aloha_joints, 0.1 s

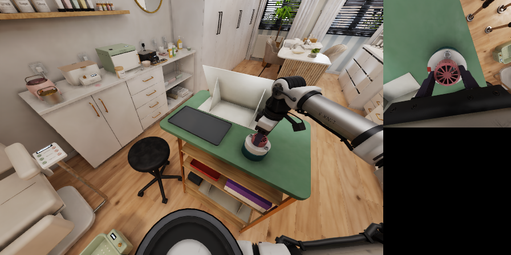R joints 97 110 -84 106 -69 90 150, 595 -304 98, -1 0 -100, -65 76 0, 56. Torso joints 604. Base. Camera 252 -3 500, 72 -3 -69, -5 -100 0
[1.685, 1.922, -1.472, 1.855, -1.207, 1.570, 2.615, 0.51, 0.604, 0.000, 0.000, 0.000]

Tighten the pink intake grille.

[1.687, 1.922, -1.478, 1.860, -1.209, 1.560, 2.648, 0.77, 0.604, 0.000, 0.000, 0.000]
